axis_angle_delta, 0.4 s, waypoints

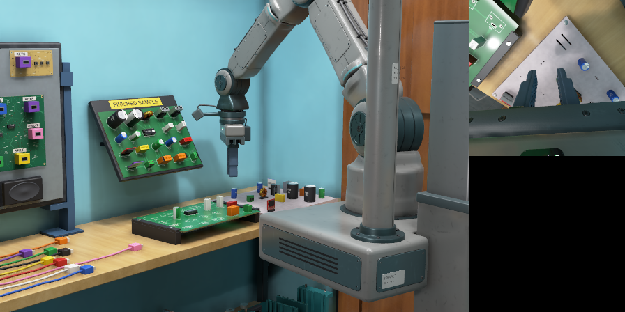R 590 -2 86, -1 0 -100, 90 -43 -1, 27. Base. Camera -937 1014 407, 82 -55 -15, -56 -83 0

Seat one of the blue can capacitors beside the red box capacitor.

position: 5.6 -10.1 -0.4; rotation: 0.02 0.00 1.00 25.8
base: 0.0 0.0 0.0
